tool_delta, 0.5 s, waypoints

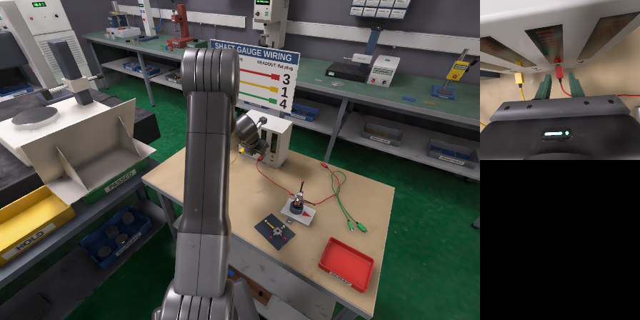R 83 595 761, 31 85 42, 80 1 -60, 34. Base. Camera 681, 0 64 77, 100 0 0

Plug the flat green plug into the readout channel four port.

R508563417478498536500 B500500500
